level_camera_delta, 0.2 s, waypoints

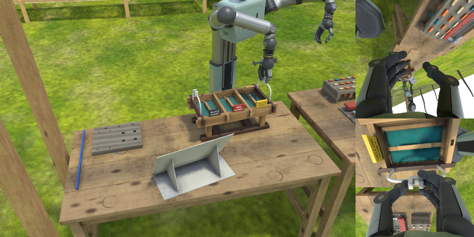R 496 944 1682, 0 100 -1, -23 1 97, 27, tips 0 -21 145, 23 15 145, 0 24 147, -23 15 145. L 974 868 2047, -24 81 -53, 61 -29 -73, 34, tips 0 27 145, 23 -25 147, 0 -25 147, -23 -25 147. Base. Camera 1251, -3 59 81, 100 6 0

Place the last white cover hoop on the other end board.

R500500500500500500501t500499500i500500500m500501500r500500500 L500500500500500500501t500500500i500501500m500501500r500501500 B500500500
